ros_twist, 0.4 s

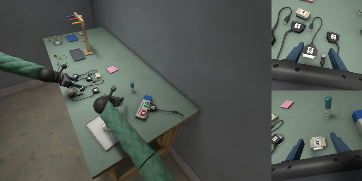R 606 511 80, 57 59 -58, 72 -69 0, 74. L 417 767 77, 72 9 -69, 12 -99 0, 70. Camera 415 -73 748, 35 61 -71, 88 -48 2

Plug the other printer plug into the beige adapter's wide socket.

right_twist: {linear: {x: -0.015, y: 0.006, z: -0.011}, angular: {x: 0.02, y: -0.01, z: -0.12}}
right_gripper: {position: 0.074}
left_twist: {linear: {x: -0.026, y: 0.027, z: 0.001}, angular: {x: 0.00, y: -0.02, z: -0.07}}
left_gripper: {position: 0.070}
